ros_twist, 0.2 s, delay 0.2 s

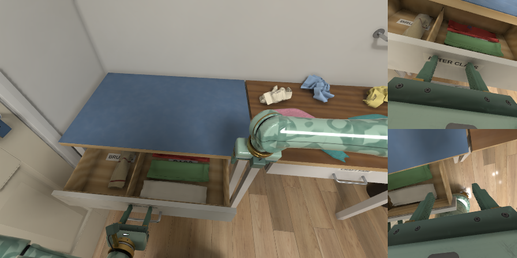R 432 -139 890, 21 0 -98, -1 -100 0, 80. L 298 211 729, 91 0 -42, 0 -100 -1, 60. Base. Head 5 50. Camera 136 7 1386, 64 6 -77, 9 -100 0

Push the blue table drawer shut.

right_twist: {linear: {x: 0.000, y: 0.000, z: 0.000}, angular: {x: 0.00, y: 0.00, z: 0.00}}
right_gripper: {position: 0.080}
left_twist: {linear: {x: 0.014, y: 0.003, z: 0.000}, angular: {x: 0.00, y: 0.00, z: 0.00}}
left_gripper: {position: 0.060}
cmd_vel: {linear: {x: 0.000, y: 0.000}, angular: {z: 0.00}}
head: {pan: 0.00, tilt: 0.00}
